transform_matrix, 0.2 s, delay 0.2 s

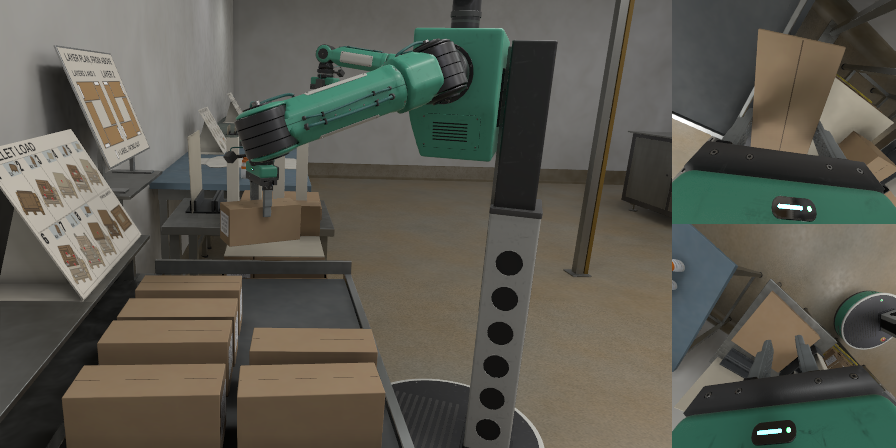R 657 -608 1158, 2 1 -100, -98 22 -1, 33. L 523 192 930, 1 -1 -100, 75 -67 2, 80. Base. Camera -124 1448 1267, 31 -91 -26, -94 -34 4
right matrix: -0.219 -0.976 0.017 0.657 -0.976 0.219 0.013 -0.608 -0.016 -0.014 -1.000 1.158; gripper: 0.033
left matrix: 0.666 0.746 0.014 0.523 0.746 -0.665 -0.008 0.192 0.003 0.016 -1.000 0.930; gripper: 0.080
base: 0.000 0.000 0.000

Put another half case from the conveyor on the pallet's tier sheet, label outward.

right matrix: -0.219 -0.976 0.018 0.656 -0.976 0.219 0.014 -0.608 -0.018 -0.014 -1.000 1.158
left matrix: 0.891 0.453 0.011 0.565 0.453 -0.891 -0.020 0.135 0.001 0.023 -1.000 0.924; gripper: 0.066
